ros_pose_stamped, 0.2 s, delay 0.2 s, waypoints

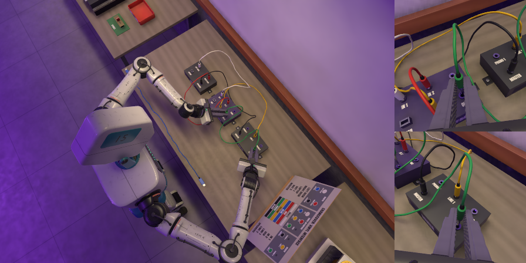R 587 -206 109, 58 51 -63, 66 -75 0, 13. L 579 49 109, 73 -25 -63, -32 -95 1, 12. Base. Camera 237 -371 1459, 11 29 -95, 84 -53 -6
right_pose: {position: {x: 0.5873, y: -0.2057, z: 0.1085}, orientation: {x: -0.846, y: -0.319, z: -0.399, w: 0.152}}
right_gripper: {position: 0.0125}
left_pose: {position: {x: 0.5789, y: 0.0493, z: 0.1087}, orientation: {x: 0.892, y: -0.146, z: 0.422, w: 0.073}}
left_gripper: {position: 0.0123}
base: {forward: 0.0000, left: 0.0000, turn_left: 0.000}

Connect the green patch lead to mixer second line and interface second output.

right_pose: {position: {x: 0.5864, y: -0.2053, z: 0.0939}, orientation: {x: -0.846, y: -0.322, z: -0.396, w: 0.153}}
right_gripper: {position: 0.0000}
left_pose: {position: {x: 0.5800, y: 0.0511, z: 0.0933}, orientation: {x: 0.892, y: -0.146, z: 0.423, w: 0.073}}
left_gripper: {position: 0.0004}
base: {forward: 0.0004, left: 0.0000, turn_left: 0.000}
